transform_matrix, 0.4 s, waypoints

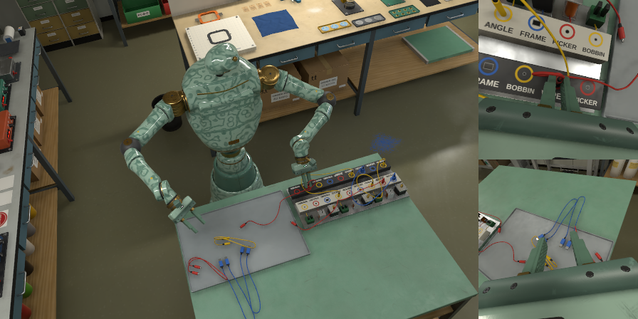R 659 -294 244, 66 48 -58, 58 -81 -1, 40. L 512 264 62, 56 -1 -83, -1 -100 0, 10. Base. Camera 1530 -258 1640, -63 12 -77, 30 95 -9
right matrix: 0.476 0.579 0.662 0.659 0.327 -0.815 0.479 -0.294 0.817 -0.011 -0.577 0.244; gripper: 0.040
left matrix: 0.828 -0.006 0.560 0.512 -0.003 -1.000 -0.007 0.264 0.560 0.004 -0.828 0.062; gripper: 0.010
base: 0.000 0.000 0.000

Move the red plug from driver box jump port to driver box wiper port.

right matrix: 0.480 0.577 0.661 0.659 0.332 -0.817 0.472 -0.294 0.812 -0.007 -0.583 0.244
left matrix: 0.826 -0.010 0.564 0.512 -0.004 -1.000 -0.012 0.264 0.564 0.008 -0.826 0.063; gripper: 0.040
